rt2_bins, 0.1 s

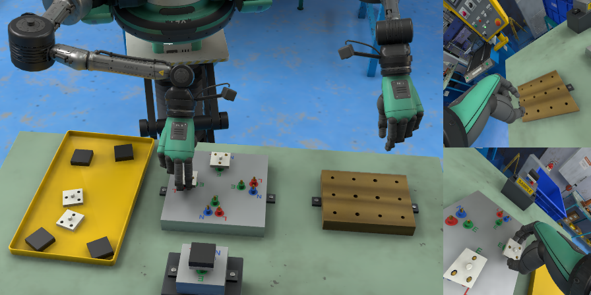R 532 -28 61, 0 -1 -100, 97 -23 0, 41, tips 15 18 124, 24 74 125, 7 74 125, -10 41 59, -22 41 53. L 587 392 165, -1 1 -100, -100 2 1, 13, tips 15 -27 124, 15 -67 126, 7 -44 74, -10 -40 66, -21 -39 60. Base. Camera 1456 -86 997, -73 11 -68, 15 99 0

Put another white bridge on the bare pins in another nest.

0 128 128 129 128 128 128 142 128 127 128 128 129 128 128 129 128 128 128 128 128 128 128 128 128 128 128 128 128 221 128 128 128 128 128 128 128 128 128 128 128 128 128 128 128 128 128 128
